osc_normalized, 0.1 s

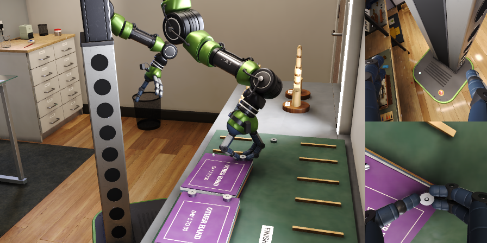R 251 -601 49, 1 0 -100, 100 2 1, 13, tips 0 -17 129, 12 12 130, -12 15 131. L 79 134 35, -36 -61 -70, -58 74 -35, 126, tips 0 75 145, 12 -74 147, -12 -74 147. Base. Camera -147 -1640 612, 20 91 -37, 97 -23 -4

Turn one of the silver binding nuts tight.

[0.001, 0.002, 0.000, -0.001, 0.001, -0.214, 1.00, 0.000, 0.000, 0.000, 0.000, 0.000, 0.000, 0.000, 0.000, 0.000, 0.000, 0.000, 0.000, 0.000, 0.000, 0.000, -1.00, 0.000, 0.000, 0.000, 0.000, 0.000, 0.000, 0.000, 0.000, 0.000, 0.000, 0.000, 0.000]
